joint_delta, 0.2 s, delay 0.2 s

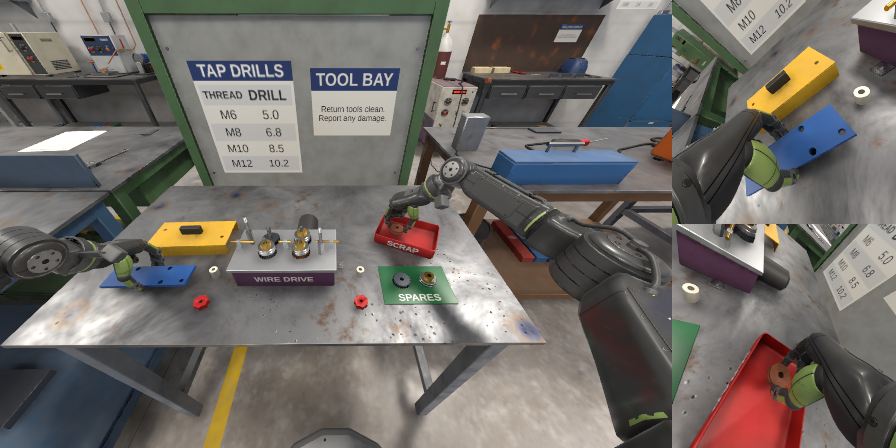R joints 81 34 -77 58 106 -65 -47, 624 -185 873, 1 0 -100, 43 90 1, 19, tips 15 24 124, 14 72 125, 7 45 63, -10 42 56, -22 41 51. L joints 86 91 -92 108 74 -49 24, 449 456 870, 1 -1 -100, -100 -2 -1, 52, tips 15 -13 124, 24 -80 125, 6 -80 126, -10 -43 56, -22 -41 51. Torso joints 340. Base. Head 0 40. Camera 108 2 1319, 76 0 -64, 0 -100 0

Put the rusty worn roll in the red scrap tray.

R488499502498497509493501t500498500i500502500m500500500r500500500l500500500 L501501501501501499500485t502470493i498515497m500517496r500500500l500500500 B500500500
